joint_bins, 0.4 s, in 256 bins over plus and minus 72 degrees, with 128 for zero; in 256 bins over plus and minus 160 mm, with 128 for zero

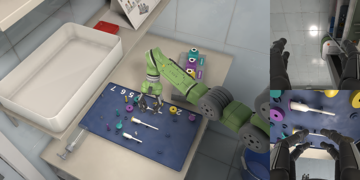R joints 18 3 69 27 145 142 -85, 526 -257 926, -8 37 -93, -96 -28 -3, 25, tips 18 -21 147, 18 20 146, -18 21 147, -18 -21 146. L joints 23 -17 84 43 56 -143 123, 468 360 956, 0 0 -100, 0 -100 0, 126, tips 18 74 147, 18 -74 147, -18 -74 147, -18 74 147. Torso joints 742. Base. Camera 189 321 1873, 37 -52 -77, -86 -51 -7

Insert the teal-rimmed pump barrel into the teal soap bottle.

118 150 110 112 130 125 109 50 128 128 128 128 128 128 128 128 128 128 128 128 128 128 128 128 128 128 128 255 128 128 128 128 128 128 128 128 128 128 128 128 128 128 128 128
